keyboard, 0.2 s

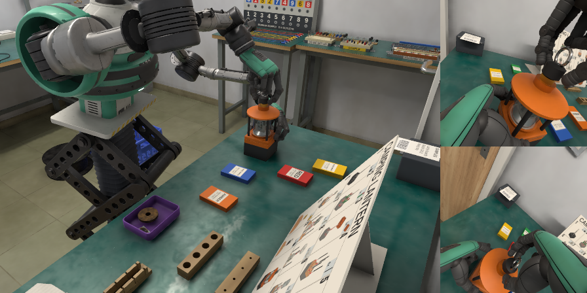R 119 377 895, -1 100 0, 87 1 -50, 32, tips 15 23 124, 24 70 125, 6 70 125, -10 40 65, -21 38 58. L 126 501 907, -42 55 -72, -86 0 51, 70, tips 15 -5 125, 23 -90 127, 6 -91 125, -10 -43 56, -22 -42 51. Base. Camera 561, 0 52 86, 100 1 0

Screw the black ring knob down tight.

R> a1 f1 q22 L> x15
